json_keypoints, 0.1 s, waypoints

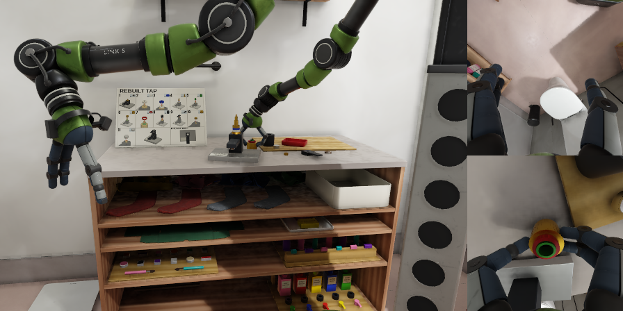R 639 -328 22, 0 0 -100, -91 -42 0, 39, tips 0 -28 129, 12 28 130, -12 29 130. L 442 593 129, 0 0 -100, -100 0 0, 126, tips 0 75 145, 12 -74 147, -12 -74 147. Base. Camera -142 906 344, 56 -79 -24, -81 -58 1
{"right": {"points": [638.6, -327.4, 141.8, 665.2, -315.3, 21.8, 611.8, -340.2, 21.9], "thumb": [0.0, -27.8, 129.3], "index": [11.5, 27.9, 130.5], "middle": [-11.5, 28.5, 130.4]}, "left": {"points": [442.6, 593.3, 249.0, 369.4, 593.0, 129.1, 515.5, 593.0, 128.8], "thumb": [0.0, 75.2, 145.4], "index": [11.5, -74.1, 146.5], "middle": [-11.5, -74.1, 146.5]}, "base": [0.0, 0.0, 0.000]}

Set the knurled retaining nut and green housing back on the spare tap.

{"right": {"points": [638.6, -327.7, 152.9, 658.2, -318.9, 32.9, 619.0, -337.2, 33.0], "thumb": [0.0, -17.6, 125.1], "index": [11.5, 20.6, 127.9], "middle": [-11.5, 21.0, 127.8]}, "left": {"points": [442.9, 593.1, 249.1, 369.6, 592.8, 129.2, 515.7, 592.9, 128.9]}, "base": [-0.2, 0.1, 0.000]}
